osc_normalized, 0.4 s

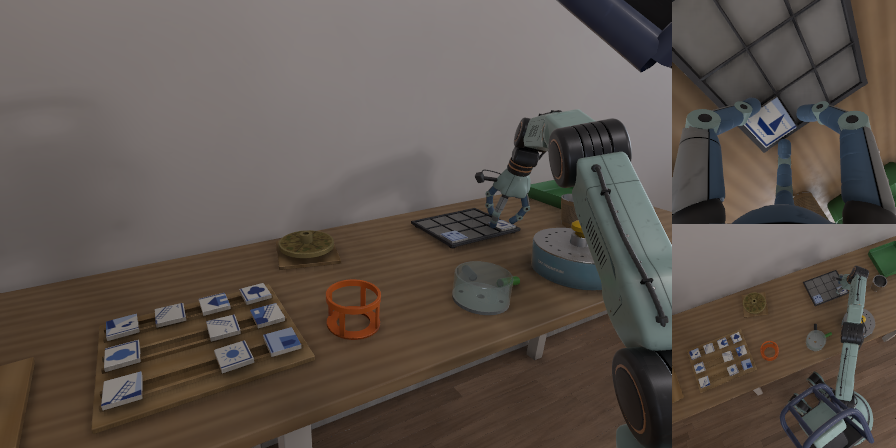R 412 -562 817, 26 -11 -96, 7 -99 13, 53, tips 0 -39 147, 22 13 142, -35 21 146. Base. Camera 54 561 1260, 60 -70 -39, -77 -64 -2

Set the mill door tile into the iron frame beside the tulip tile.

[0.025, 0.171, 0.215, -0.005, -0.005, 0.000, 0.00, 0.000, -0.029, 0.000, 0.093, 0.051, 0.025, -0.020, 0.010, 0.000, 0.000, 0.000, 0.000]
